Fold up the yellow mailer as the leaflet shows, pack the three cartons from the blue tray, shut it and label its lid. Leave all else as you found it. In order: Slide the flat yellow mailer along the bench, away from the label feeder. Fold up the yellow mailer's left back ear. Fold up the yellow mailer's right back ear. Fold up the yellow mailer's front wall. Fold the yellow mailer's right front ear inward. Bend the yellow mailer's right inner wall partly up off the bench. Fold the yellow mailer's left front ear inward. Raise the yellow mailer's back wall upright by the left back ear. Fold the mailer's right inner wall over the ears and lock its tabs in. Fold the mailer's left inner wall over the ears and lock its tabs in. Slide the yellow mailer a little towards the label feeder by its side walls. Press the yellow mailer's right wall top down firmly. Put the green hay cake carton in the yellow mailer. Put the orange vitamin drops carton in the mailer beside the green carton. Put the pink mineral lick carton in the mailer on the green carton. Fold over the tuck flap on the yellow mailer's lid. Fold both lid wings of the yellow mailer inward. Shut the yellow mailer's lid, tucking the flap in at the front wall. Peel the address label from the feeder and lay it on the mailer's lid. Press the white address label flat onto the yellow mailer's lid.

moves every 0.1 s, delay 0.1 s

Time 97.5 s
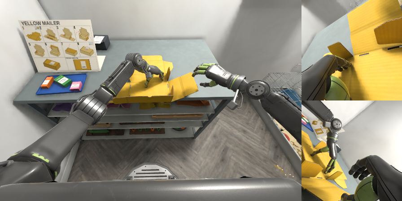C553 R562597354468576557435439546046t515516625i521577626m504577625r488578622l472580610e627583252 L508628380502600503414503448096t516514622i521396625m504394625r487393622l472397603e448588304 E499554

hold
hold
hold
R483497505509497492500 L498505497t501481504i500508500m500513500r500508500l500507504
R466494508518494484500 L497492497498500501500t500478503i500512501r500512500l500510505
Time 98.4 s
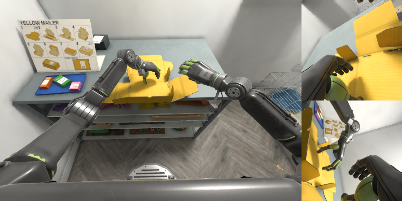C553 R546594358481563575417449521046t515516625i521577626m504577625r488578622l472580610e620590259 L503620377507600505415509449068t516492625i521410625m504408625r488406622l472409608e440591300 E499554

R452501506503501483500 L462474476506497486500t500499500i500503500m500501500r500508500l500503500
R448506506489507484500 L464479470504491486500t501484498i500509499m500504499r500507500l500504500
R447508506481511486500 L468484463501485488500t500498500i500503500m500505500
R448510504478513487500 L471488457498481489500t500499500m500505500r500504500
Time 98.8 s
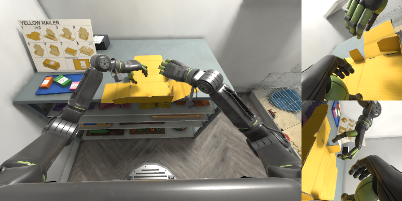C553 R523596362501565576406475522046t515516625i521577626m504577625r488578622l472580610e601601276 L486608365529594517424533444046t515481624i521422625m504418625r488419622l472418609e422601288 E499554

R450512503477514487500 L474491455497478489500m500503500
R452513503477512488500 L475493455497477490500m500501500
R465516504478507491500e454475531 L477499461497478494500
R483519505479501496500e476480519 L480507470496479498500
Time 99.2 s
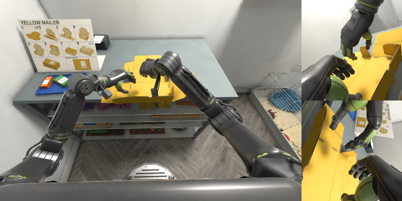C553 R503603363526585546410504543046t515516625i521577626m504577625r488578622l472580610e571597297 L475604347536590525452541422046t515484625i521422625m504422625r488422622l472420609e411611266 E499554

R502521505482494502500 L486516481496482503500
R516522504485490507500 L490523490496484508500
R521522505488489508500 L491526496495486510500
R521521505488488508500 L492527497495487510500
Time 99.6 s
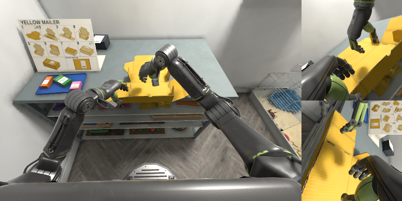C553 R504612364520595525406511532046t515516625i521577626m504577625r488578622l472580610e567593302 L468612340523593528472534410046t515484625i521422625m504423625r488422622l472420609e411617253 E499554

R520520505488488508500 L491527497496487510500
R519519504489490508500 L491525497496488510500
R511511502494494505500 L495515498497493506500
R504503500
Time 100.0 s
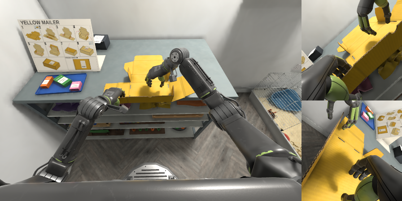C553 R512621366505599511401503515046t515516625i521577626m504577625r488578622l472580610e571593300 L463624339505597524485525404046t515484625i521422625m504423625r488422622l472420609e416620250 E499554

R500499499500500500500 L500500498500499501500
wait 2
R501499499
hold
L501499500
L502499500
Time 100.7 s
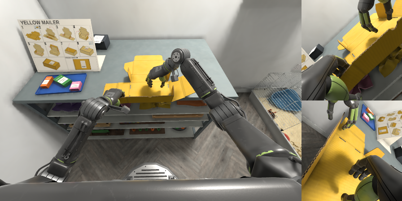C553 R512621366505599510401503515046t515516625i521577626m504577625r488578622l472580610e571593300 L463625338503597524486524404046t515484625i521422625m504423625r488422622l472420609e417621250 E499554

hold
hold
hold
R502509500
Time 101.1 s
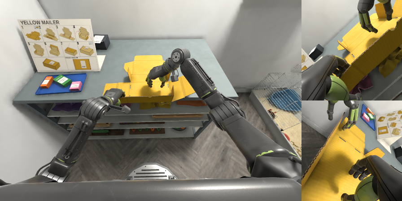C553 R512621366505599510401503515046t515516625i521577626m504577625r488578622l472580610e571593300 L463625339503597524486524404046t515484625i521422625m504423625r488422622l472420609e418621250 E499554

R504519501
R503521501
R501516500 L499498501
R501512499 L494495511
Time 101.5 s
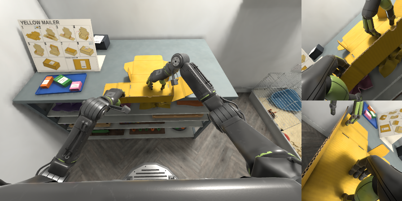C553 R512628367504599511401502515045t515516625i521576625m504577625r488578622l472580610e571595299 L463625339503597524486524404046t515484625i521422625m504423625r488422622l472420609e418621250 E499554

R503511499499500498500 L490493522500502500500
R503511499i500503501 L493493528499506500500
L499495530499510500500
Ri500504501 L506496527498513499500
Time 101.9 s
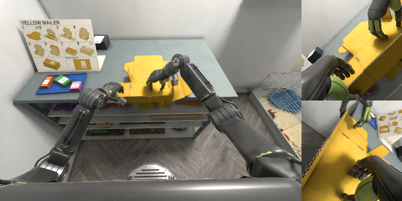C553 R512628367503599511401501514044t515516625i521575625m504577625r488578622l472580610e571595300 L461622349505597523480523405047t515485625i521422625m504423625r488422622l472420609e416618258 E499554

Ri500505501 L511497522498516498500
L514498518498517497500t499497500
Ri501506502 L515499515497517497500
L516500512497516497500t499496499
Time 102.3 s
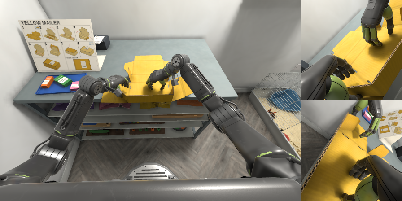C553 R512628367502599511401501514045t515516625i521575625m504577625r488578622l472580610e571596300 L466621358512598517458521412048t515486625i521422625m504423625r488422622l472420609e414612268 E499554

Ri501506502 L517501509497516498500t499496499
Ri501507501 L518501507496517498500
L519500505496517498500t500497500
Ri500508501 L520501502497517498500
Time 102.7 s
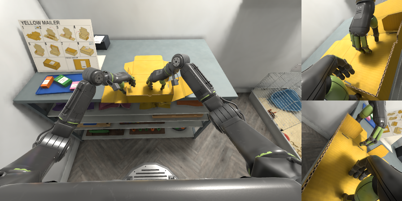C553 R512628367502599511401501514045t515516625i521575625m504577625r488578622l472580610e571596300 L474622361519598507437517424046t514484624i521422625m504423625r488422622l472420609e416608277 E499554

Ri500508501 L520501500497517498500
L520501497497517498500
Ri500509501 L519501494497516499500t501498500
L520502490496516500500
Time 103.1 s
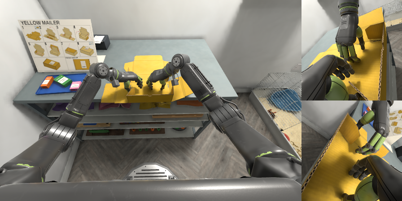C553 R512628367502599511401501514045t515516625i521576625m504577625r488578622l472580610e571595299 L482622360522598497420516442045t514483624i521422625m504423625r488422622l472420609e420604284 E499554

L520503487496516499500
Ri500510501 L519503482497517499500
L516503480498516499500t501499500
L512502486498510500500
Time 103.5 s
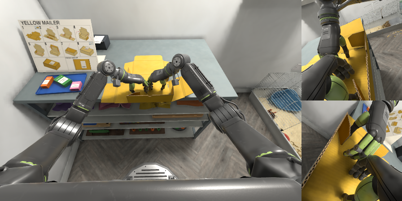C553 R513628367502599511401500514046t515516625i521577626m504577625r488578622l472580610e571596299 L490624353520597487408514464043t514482624i521422625m504425625r488422622l472420609e425602289 E499554

L503500497500502500500t502501500
L493496508503492500500r500497500
L483491516506484501500r500496500
L476490517507481501500t501501500
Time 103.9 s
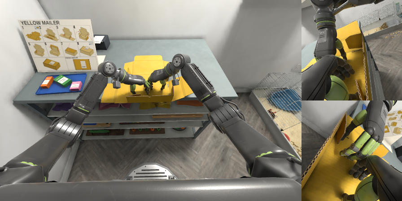C553 R512628367501599510401500514046t515516625i521577625m504577625r488578622l472580610e571596299 L489623353521597490409516461045t516482624i521422625m504423625r488423622l472420609e424603288 E499554

L475492513508481500500r500499500
Ri500509500 L474494509510481500500t500501500r500501500
L473496504511482501500r500501500
L472498499512483502500t499501500
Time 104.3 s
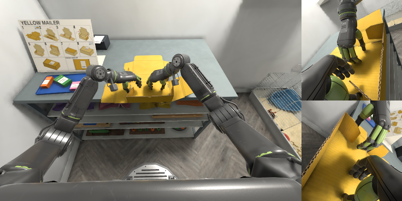C553 R513628367502599511401501514045t515516625i521577625m504577625r488578622l472580610e571596299 L478619359521597510424522439045t516483624i521422625m504423625r488422622l472420609e417605281 E499554

L473498496512484503500
L484498497507490502500
L495499499
Ri501510502
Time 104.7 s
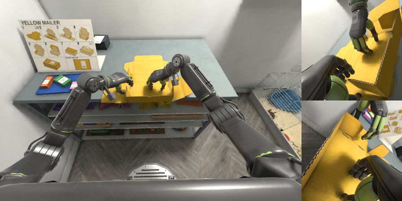C553 R513628367502599511401501514045t515516625i521577624m504577625r488578622l472580610e571596300 L469619359515595527436530429046t515484624i521422625m504423625r488422622l472420609e411610270 E499554

hold
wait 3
Ri500511501 L500501501
hold
hold
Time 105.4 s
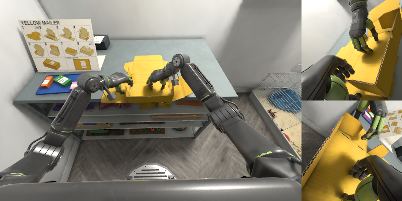C553 R513628367502599511401501514045t515516625i521577626m504577625r488578622l472580610e571595300 L469619359515595526436529429046t515484624i521422625m504423625r488422622l472420609e411609270 E499554

hold
R498498497t500489500i500524499m500512500r500511500l500511499 L499482512490500508500t500489500i500511500m500511500r500511500l500511500
R495486495499500497500t500477500i500539495m500524500r500521500l500518496 L499466524482502516500t500492500i500504500m500502500r500506500l500506500e519461563
R493485496500499499500t500473498i500529494m500526500r500523500l500520494 L500463530485508517500t500497500i500504500m500503500l500502500
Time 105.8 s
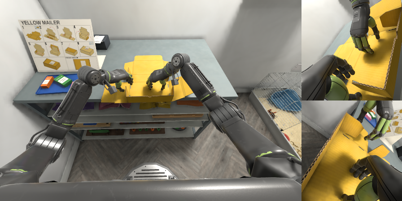C553 R512626366504599510401502514061t515512625i521592626m504582626r488583622l472586609e571595299 L469614362507598517433517427037t515480624i521427626m504428625r487427622l472425610e412606276 E499554

R494492495500498500500i500508498m500519499r500516499 L503471529492516515500t500497500i500505500m500504500r500504500l501504500
R494497493500498500500i500495502r500509499l500508496 L503482525501523510500t500497500i500505500m500505500
R493498493500498500500r500505500 L504493523508527504500i500505500m500505500l500504500
R493499494500498501500m500501500 L503499523511528501500t500494499i500504499l500502500
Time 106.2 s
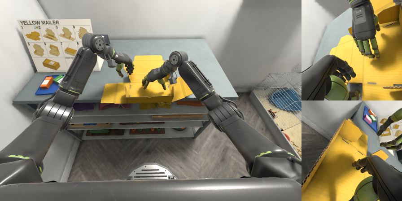C553 R509624364504599510401503512096t515488623i521605624m504606625r487604621l472603603e570595299 L469605373490599510415497448028t515475624i521433626m504432625r488432622l473430610e420588297 E499554

R493500495500498501500i500501500 L503500524511528501500t501484496i500509498m500505499
R494500495500498501500 L504500524510528501500t500496499i500503499m500501499
R494500495499498501500 L504499522510526501500t500503501i500497501m500500501
R494500495499498501500 L502499513507516501500m500498500
